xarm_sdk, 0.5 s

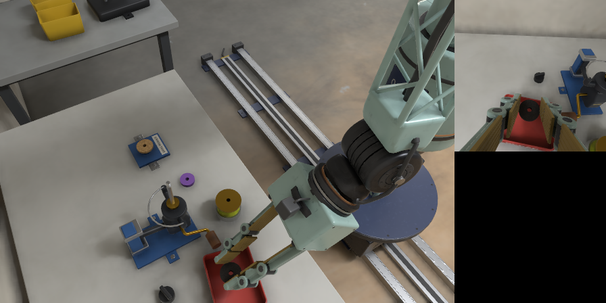R 800 225 890, 66 -9 -75, -14 -99 0, 40. Camera 924 438 1582, -28 -53 -80, -88 47 0
arm.set_servo_cartesian([800.0, 225.4, 890.3, -179.7, -41.7, -8.5])
arm.set_gripper_position(191)

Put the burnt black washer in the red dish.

arm.set_servo_cartesian([795.3, 216.2, 875.0, -179.7, -41.5, -9.0])
arm.set_gripper_position(147)
